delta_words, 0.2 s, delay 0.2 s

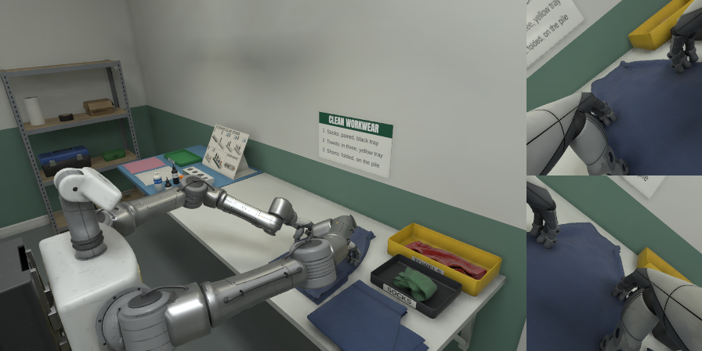R 248 833 1079, 2 100 2, 79 -3 61, 72, tips 11 7 134, 25 95 135, 7 95 135, -12 96 131. L 127 832 1236, 2 100 1, -79 3 -61, 72, tips 11 -7 134, 25 -95 136, 7 -95 136, -11 -96 131. Base. Camera 851, -2 38 92, 100 6 0

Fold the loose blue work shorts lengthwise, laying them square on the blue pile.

R down 5 tipaway 0 open 1t500500500i500499500m499500500r500499500 L down 4 open 1t500500500i500499500m500499500r500500500 B500500500
